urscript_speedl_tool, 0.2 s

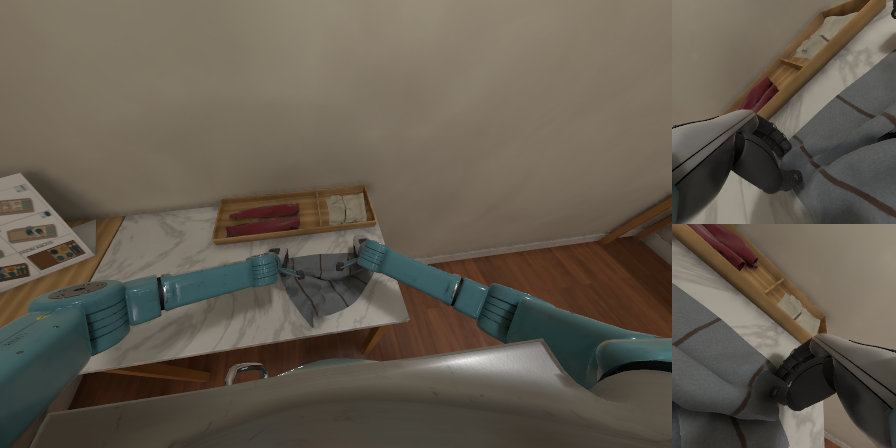R 77 679 376, 0 100 -1, -3 1 100, 13, tips 15 35 124, 21 63 125, 5 63 125. L -171 678 342, 1 100 0, 13 0 -99, 33, tips 15 -24 124, 21 -72 126, 4 -72 126. Base. Camera 1534, 0 79 61, 100 0 0

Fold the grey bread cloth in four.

speedl(in_tool([0.000, 0.000, 0.000, 0.00, 0.00, 0.00]), a=5) # right
rq_move(220) # right
set_thumb([0.000, 0.000, 0.000]) # right
set_index([0.000, -0.003, 0.004]) # right
set_middle([0.000, 0.000, 0.000]) # right
speedl(in_tool([0.000, 0.000, 0.000, 0.00, 0.00, 0.00]), a=5) # left
rq_move(168) # left
set_thumb([0.000, 0.000, 0.000]) # left
set_index([0.000, 0.000, 0.000]) # left
set_middle([-0.005, 0.005, -0.002]) # left
set_base([0.000, 0.000, 0.00])
